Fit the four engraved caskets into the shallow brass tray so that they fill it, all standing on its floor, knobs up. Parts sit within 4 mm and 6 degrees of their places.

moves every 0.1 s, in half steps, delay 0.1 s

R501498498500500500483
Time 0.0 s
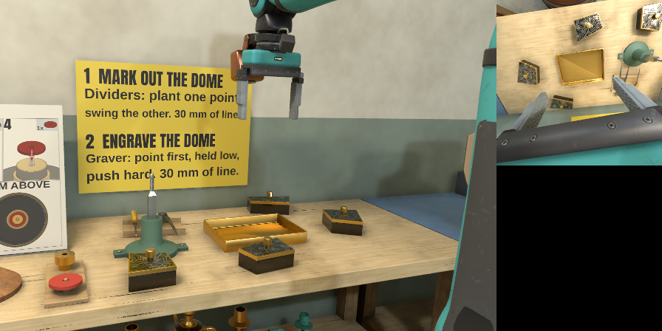C511 R512518478500600500412500453110

R499502495503496502500
R493506489507490504477
R481516477514480508500
R470528464518470513484
R455544449522464517500
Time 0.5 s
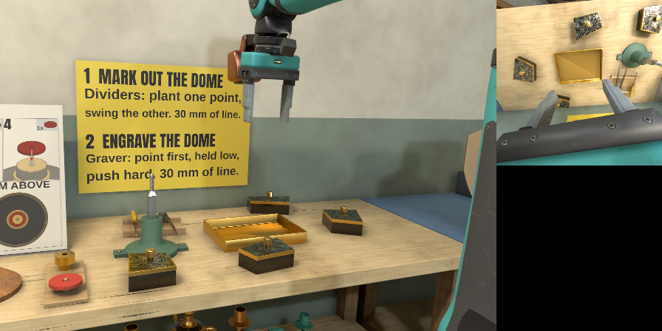C511 R510520476498600504415500447066

R444556433523460520484
R435566424525460521500
R429570418524458523500
R427574415521458524500
R425574414520458525500
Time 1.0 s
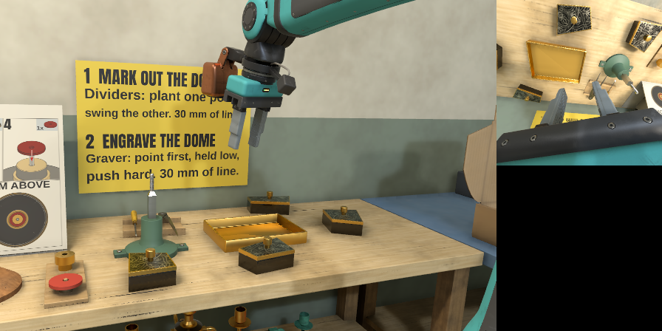C511 R498532463482597517433500426044

R425574414516458528500
R426574412515460529500
R428572413515460529500
R428574413513460530500
R429572414513458530500
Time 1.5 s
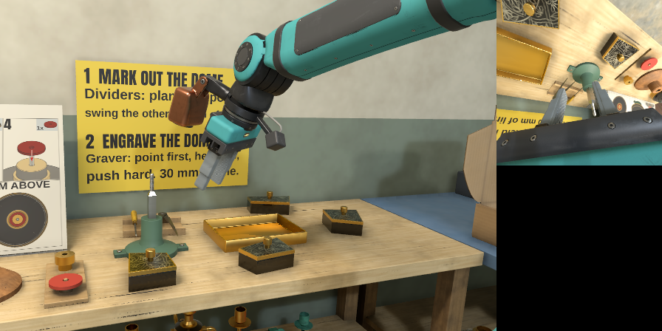C511 R483547446459589520456500410044

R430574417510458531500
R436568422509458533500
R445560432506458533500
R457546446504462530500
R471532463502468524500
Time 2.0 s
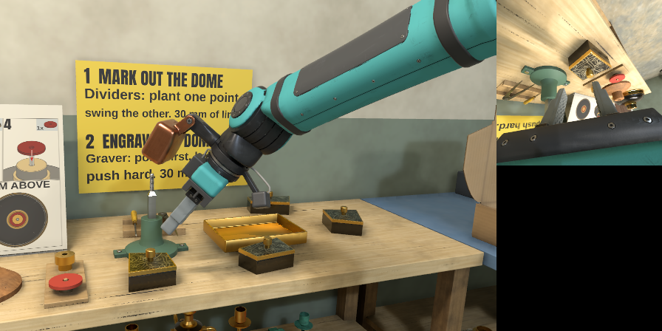C511 R469562431437577510484500401044

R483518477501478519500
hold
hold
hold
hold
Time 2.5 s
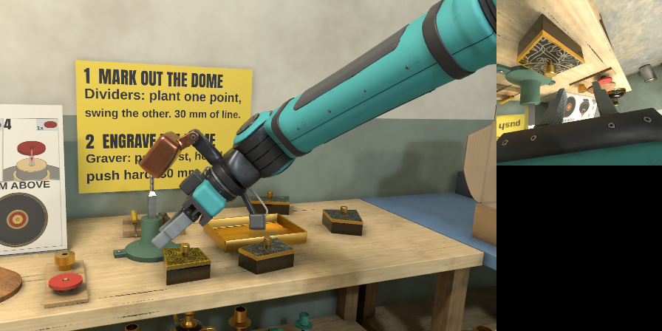C511 R466565427429571503496500400044

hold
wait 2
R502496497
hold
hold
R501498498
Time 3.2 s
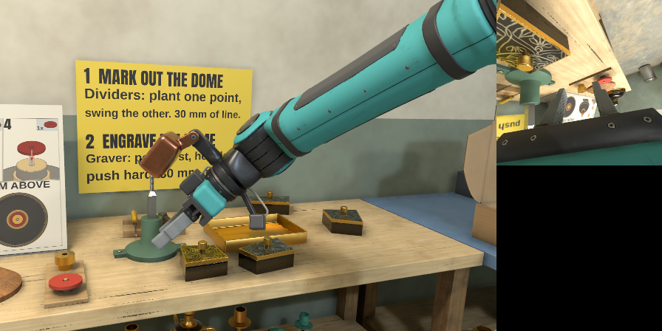C511 R467565427429570503496500400044

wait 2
R511488504
R524478511
R550474526
R575480538
R591494547
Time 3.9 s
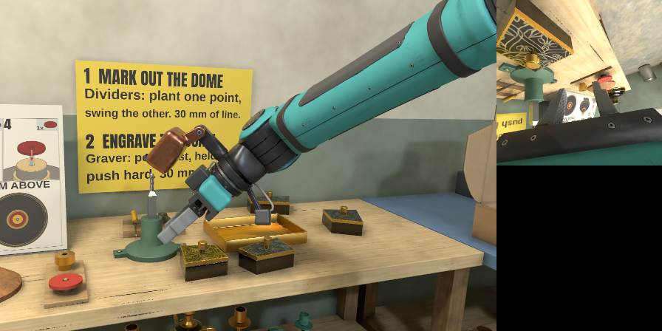C511 R470563428429570503496500400044

R596510550
R579520543
R558524531
R533518514499500497500
hold
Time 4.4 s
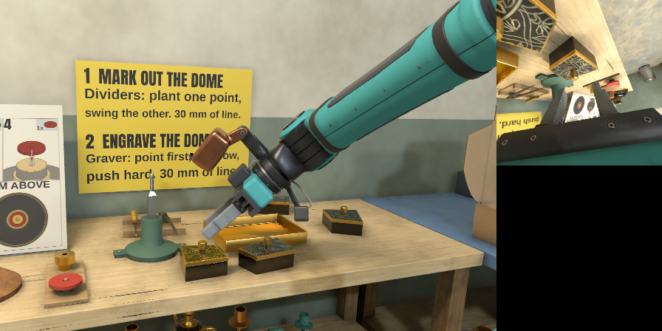C511 R486564437429570502497500400044

R506504501
hold
hold
hold
R494504499
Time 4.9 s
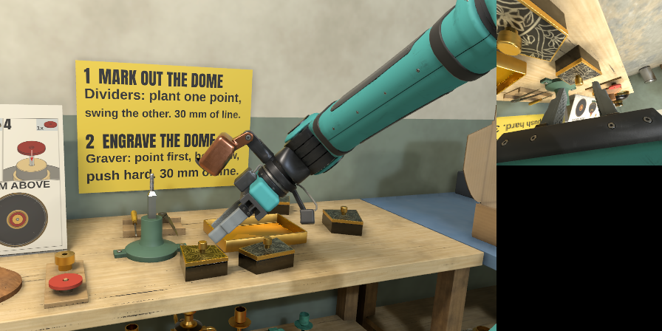C511 R488566438430571502496499400044

R487512499
R478522499
R475526500502502501488
R475524500
R478520499
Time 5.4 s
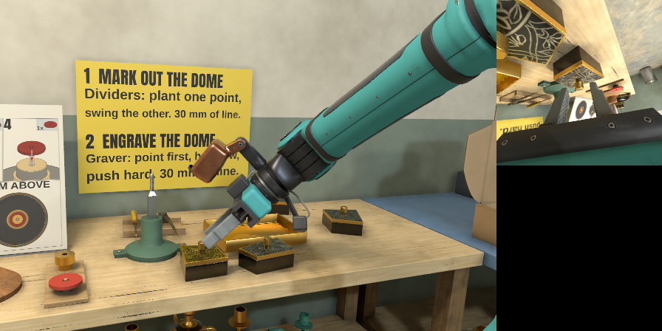C511 R484569438430571503496500400032

R487514499500500500500
hold
hold
R499498497500500500468
hold
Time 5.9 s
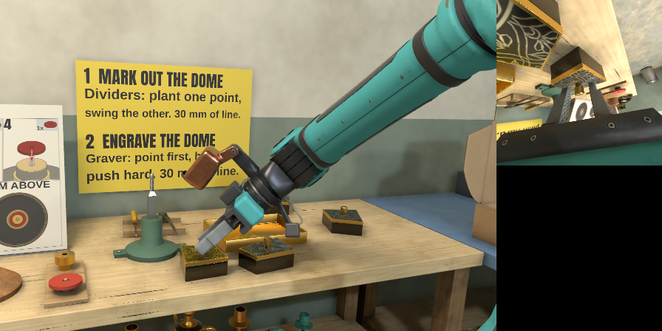C511 R482572438430571503496500400029

hold
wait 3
R502492501500504500500
R502484501500508500500
R503470506500520500500
R505456512502532501500
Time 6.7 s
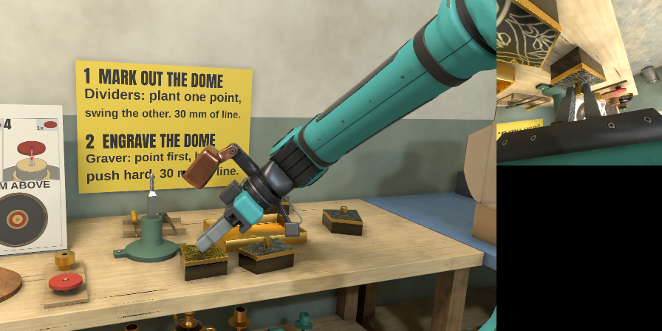C511 R482571439430571504493500400015

R510444519502542501500
R515438527502548501500
R517444535502550501500
R518454540502550501500
R520470546500550500500
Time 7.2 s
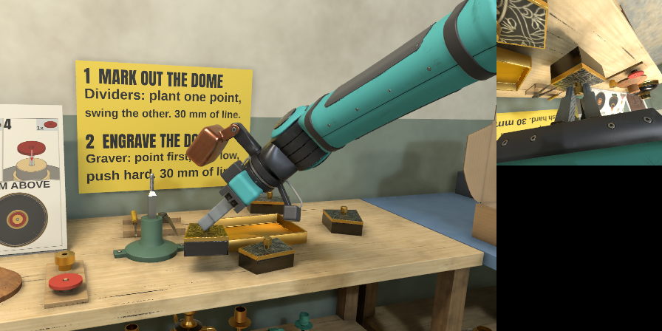C511 R484562443433571522468500405015

R523482548500550500500
R522490550500550500500
R523494548502548501500
R523496548502548501500
R523496548502548501500
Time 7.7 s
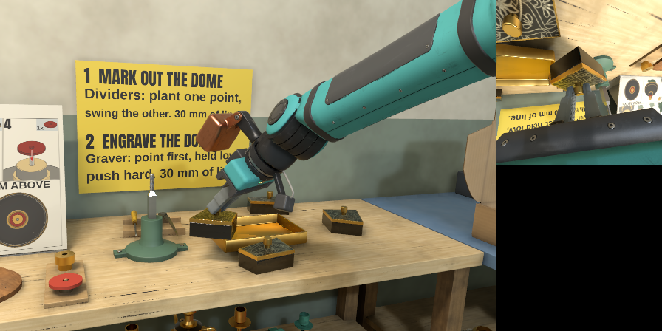C511 R488558452445571543438499422015

R523498548502550501500
R522498547501550498500
R523498548501550498500
R522496547501550498500
R523496548502550501500
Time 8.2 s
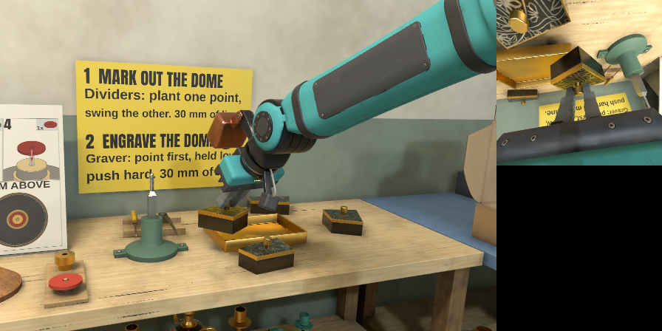C511 R492558462463571559415500447015

R522496547502550501500
R522498542503550499500
R520500537501550498500
R518508529501550498500
R515512522501548498500
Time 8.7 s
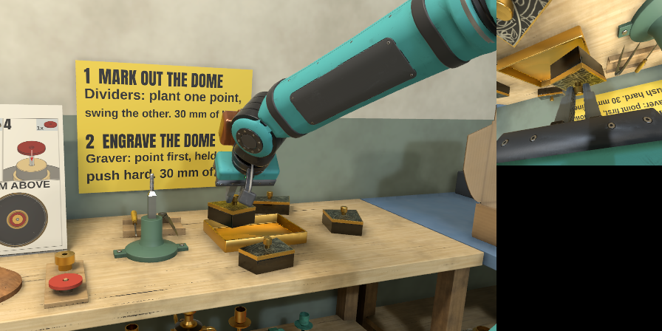C511 R497558471485571568402499479015

R510522515501544498500
R507526508501536498500
R503524502501524498500
R503518499
hold
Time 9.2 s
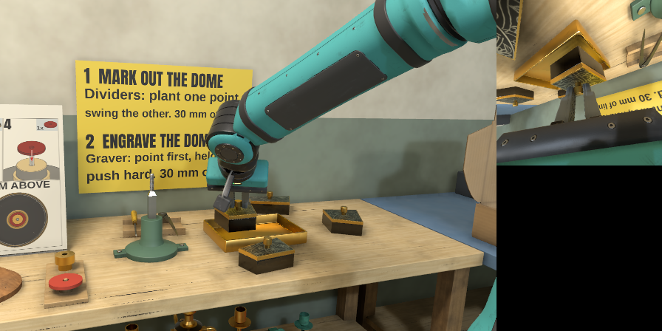C511 R498563474505571570400500507015

hold
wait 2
R501498498
R499500497
R499502497
R499506497
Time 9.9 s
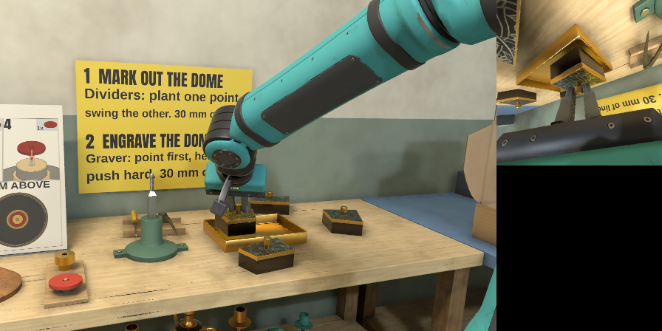C511 R498564474506571570400500509015

R499508497
R499510497
R499510497
R500512496
R502512497
